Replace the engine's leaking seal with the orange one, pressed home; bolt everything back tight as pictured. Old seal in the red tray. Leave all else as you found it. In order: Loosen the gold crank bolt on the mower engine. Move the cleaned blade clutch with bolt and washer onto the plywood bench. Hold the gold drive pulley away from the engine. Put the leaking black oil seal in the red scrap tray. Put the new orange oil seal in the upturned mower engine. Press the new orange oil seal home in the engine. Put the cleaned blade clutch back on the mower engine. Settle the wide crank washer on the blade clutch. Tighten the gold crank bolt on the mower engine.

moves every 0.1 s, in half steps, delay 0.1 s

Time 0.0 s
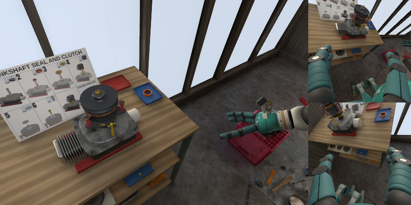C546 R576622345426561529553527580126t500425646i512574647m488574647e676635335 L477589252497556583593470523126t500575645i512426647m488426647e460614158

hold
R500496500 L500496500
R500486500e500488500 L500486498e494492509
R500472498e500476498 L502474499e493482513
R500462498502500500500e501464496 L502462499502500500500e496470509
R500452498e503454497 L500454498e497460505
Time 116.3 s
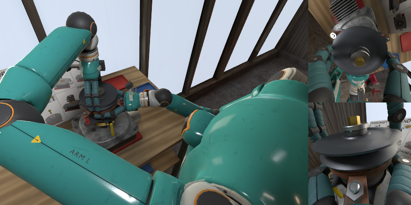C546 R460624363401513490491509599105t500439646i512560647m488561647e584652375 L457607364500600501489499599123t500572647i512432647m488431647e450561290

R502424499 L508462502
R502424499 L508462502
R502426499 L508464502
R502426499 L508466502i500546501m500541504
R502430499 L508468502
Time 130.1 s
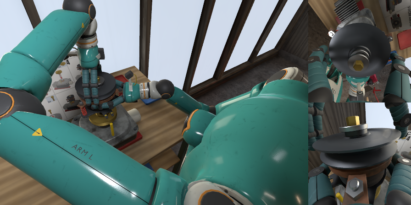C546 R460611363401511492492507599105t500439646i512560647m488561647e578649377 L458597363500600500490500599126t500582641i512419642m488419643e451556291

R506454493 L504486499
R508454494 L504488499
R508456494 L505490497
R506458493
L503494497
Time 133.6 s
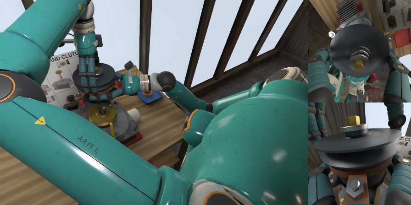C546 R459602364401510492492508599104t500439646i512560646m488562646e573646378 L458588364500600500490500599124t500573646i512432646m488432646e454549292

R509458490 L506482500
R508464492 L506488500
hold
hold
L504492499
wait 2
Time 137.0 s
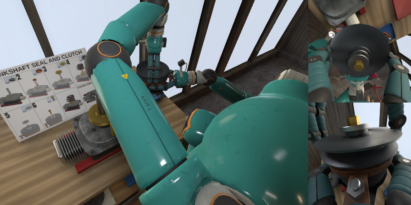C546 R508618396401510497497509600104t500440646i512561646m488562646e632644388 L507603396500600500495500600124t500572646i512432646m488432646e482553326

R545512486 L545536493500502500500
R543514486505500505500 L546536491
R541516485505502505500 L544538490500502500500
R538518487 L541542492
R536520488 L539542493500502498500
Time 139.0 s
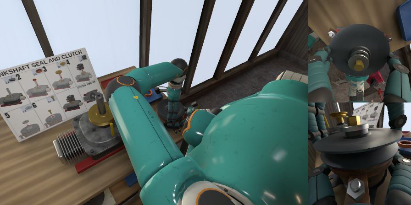C546 R532668390400509500500508600104t500440646i512561646m488562646e655624395 L530654392500600501498499600124t500573646i512432646m488432646e487580332

L504498499
hold
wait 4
R497476497
R496478499 L504498499
R496480499 L504500499
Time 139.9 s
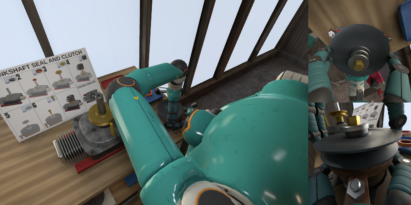C546 R532669390400509499500508600104t500440646i512561646m488562646e654624395 L530655391499600501498499600124t500573646i512432646m488432646e487580332

R496480499 L504502499
R497482497 L505502497
R499482498 L505502497
R498480500 L504502499
R496480499 L504500499
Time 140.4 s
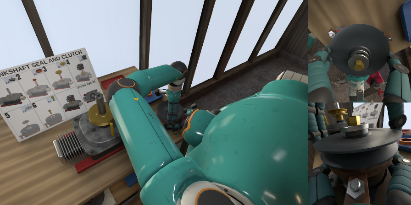C546 R532671390400509499500508600104t500440646i512561646m488562646e654625395 L530656391500600501498499600124t500573646i512432646m488432646e487582332

R496480499 L504500499
R497482497 L505502497
R498482500 L504502499
R498484500 L504504499
R498488500 L504506499498502500500
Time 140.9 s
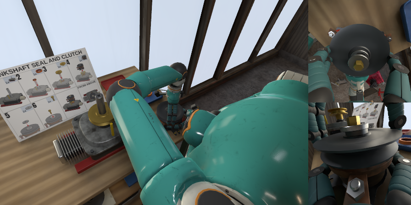C546 R532672390400509499500507600104t500440646i512561646m488562646e653625395 L530657391499600501498499600124t500573646i512432646m488432646e487582332

R498490500 L504508499
R498492500 L504512499
R498496500 L504514499
R500488500500500500500 L500500500500500500500i500546501m500546501
L502500499
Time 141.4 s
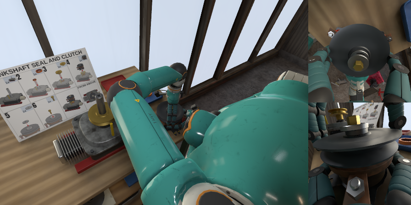C546 R532672390400508500500507600104t500440646i512560646m488562646e652625395 L530658391500600501498499600124t500572646i512432645m488431646e488583332

hold
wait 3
R498488500t500550494i500459498m500457498 L502500500498502500500t500449504i500543502m500544502
R496500499t500524501i500480502m500479502 L504500499t500476506i500521504m500521504
R496500499501500502500t500499500i500500501m500500501 Lt500501500i500500501m500500501
Rt500498500i500501500m500501500 Lt500501500i500498500m500498500
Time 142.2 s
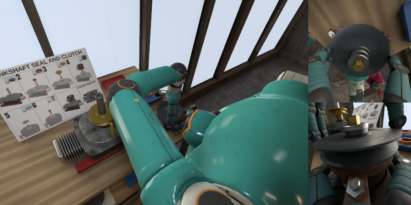C546 R532672390400508500500507600105t500440646i512561646m488562646e652626395 L530657391499600502498498600124t500573646i512432646m488431646e487582332

Rt500497500i500502500m500502500 Lt500502500i500498500m500498500
Rt500497500i500503500m500503500 L504500499498500500500t500502500i500498500m500498500
Rt500491499i500508500m500508500 L502500499498500500500t500507497i500491498m500491498
Rt500485498i500518497m500516497 Lt500507496i500490498m500491498
Rt500482494i500518495m500512497 Li500494499m500495499
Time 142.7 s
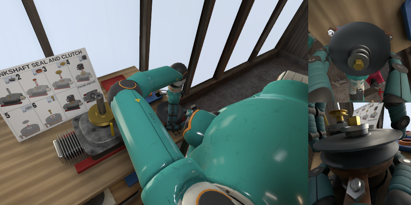C546 R532671390400506500500507600118t500433646i512568646m488568646e652626395 L531658391500600501498499600126t500579644i512426645m488425645e488583333

Rt500488496i500510497m500505499 Lt500499500i500499500
Rt500497499i500501500m500500499 Li500502500m500502500
Rt500502501i500496501m500499500 Li500502500
Li500501500m500501500
Ri500498501
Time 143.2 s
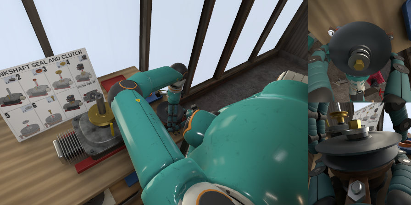C546 R532670390400505500500506600126t500418642i512581643m488578644e652626395 L531658391500600500498500600126t500581642i512421644m488421644e488583333

hold
Lt500499500
Ri500499500
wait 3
R502510500
R515508500 L500484502
R537508499 L498462501
R564510499 L498440500
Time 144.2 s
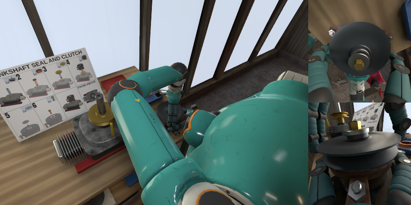C546 R532670390400505500500506600126t500420642i512579644m488578644e653625396 L531657391500600500498500600126t500580642i512421644m488421644e488582333

R581504499 L500426500500502500500
R584500500 L489422495503510503500
R582496500 L474426487507522504500
R572496499 L461428484509532504500
R556496498 L453428482511536507500
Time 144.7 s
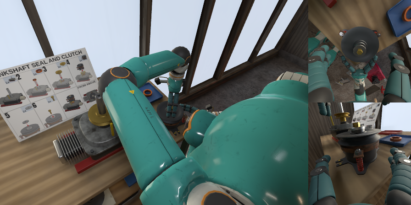C546 R552670390400507500500506600126t500420642i512579644m488578644e662612396 L528638390499600503507497600126t500580642i512421644m488421644e483571330

R535498499 L450428479512534509500
L446428478512534511500
L442428477512534511500
R500500502 L438426476512534511500
L434428475511534513500
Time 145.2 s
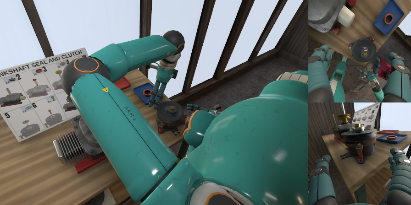C546 R560669390400507500500506600126t500420642i512579644m488578644e665607396 L514618384493598516539488591126t500580642i512421644m488421644e470558318

R500500500 L432430475513532516500
L430436474513532514500
L428444474511534513500
L428456474509534513500
L430464474511534515500
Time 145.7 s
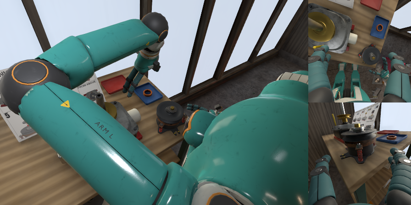C546 R561669390400507500500506600126t500420642i512579644m488578644e665607396 L495600377488594531568485572126t500580642i512421644m488421644e458550300

L432476475509534513500
L436488476507534512500
L438498476507534512500
L441506479509534513500
L443514480508536510500
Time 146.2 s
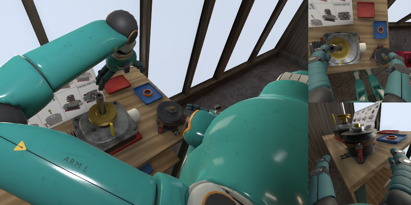C546 R561669390400507500500506600126t500420642i512579644m488578644e665607396 L477595370488590542588490546126t500580642i512421644m488421644e449552281

L448520479506536510500
L451526480508536510500
L455532483507536512500e491522446
L465538485506530510500
L474546487502522507500
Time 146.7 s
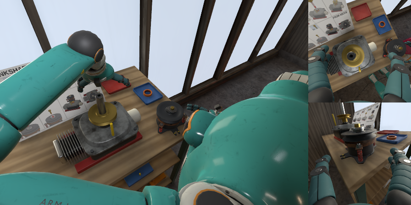C546 R560669390400507500500506600126t500420642i512579644m488578644e665607396 L463601365495586551599498513126t500580642i512421644m488421644e444559265

L485562492501512504500
L496572499
L502570500
L502556500
L500534500
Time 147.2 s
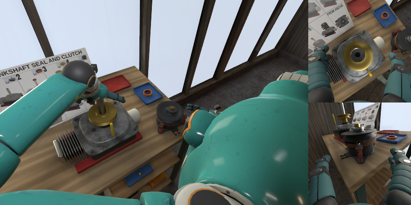C546 R560669390400507500500506600126t500420642i512579644m488578644e665607396 L460617364497585552600502502126t500580642i512421644m488421644e443568261

L500514498
hold
hold
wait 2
L498500501
L495502503
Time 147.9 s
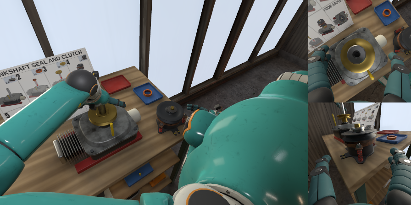C546 R561669390400507500500506600126t500420642i512579644m488578644e665607396 L460622364497585552600502502126t500580642i512421644m488421644e443570261

hold
hold
hold
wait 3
L499518498500502498500t500496503i500504502m500503502
L499536496501502496500
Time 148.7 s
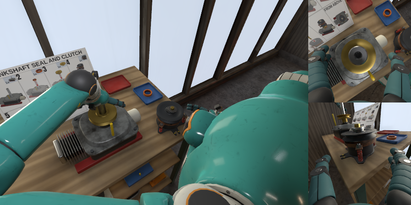C546 R560669390400507500500506600126t500420642i512579644m488578644e665607396 L459622364497585553600502502126t500580642i512421644m488421644e443570261

L499544496t500496502i500504502m500504502
L500540498502500499500t500496501i500503502m500505502
L500534500i500503501
L502528500t500498500i500503501m500504501
L500516500t500498501i500503501m500505501
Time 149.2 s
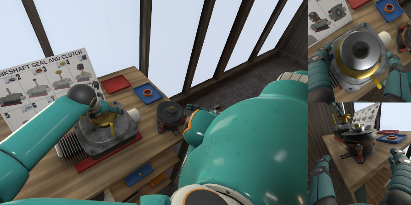C546 R560669390400507500500506600126t500420642i512579644m488578644e665607396 L459633363499584554600500502126t500573645i512427646m488427647e443576260

L500506498t500486505i500512504m500513503
Lt500494502i500504501m500503501
Lt500488502i500509502m500507502
Lt500504497i500498498m500499498
Lt500497497i500506498m500507498
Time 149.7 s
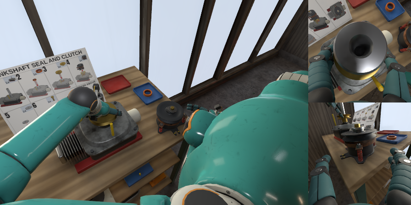C546 R560669390400507500500506600126t500420642i512579644m488578644e665607396 L459634363499584553600500502109t500562649i512436649m488436649e443577260

Lt500496497i500506498m500494498
Lt500491498i500508498
Lt500492500i500497500
Lt500496501i500506501m500509501
Lt500477502i500524502m500527503
